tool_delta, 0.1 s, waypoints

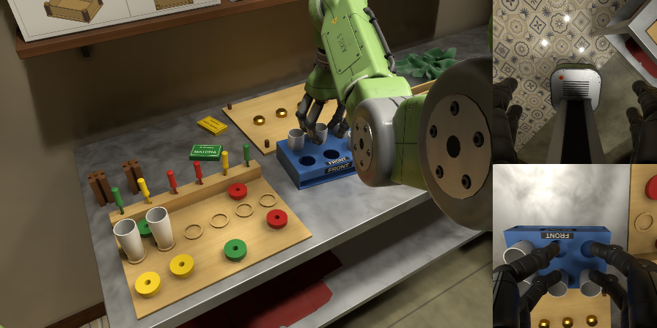R 143 419 608, 1 100 1, -94 1 -35, 33, tips 19 -24 147, 18 25 147, -18 24 147, -18 -25 147. L -200 335 69, 0 100 0, 39 0 92, 126, tips 18 74 147, 18 -74 147, -18 -74 147, -18 74 147. Base. Camera 554, -4 63 77, 100 6 0

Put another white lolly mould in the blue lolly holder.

R505531499499500503499t500500499i500500500m500500500r500500500 L500501500500500500500 B500500500
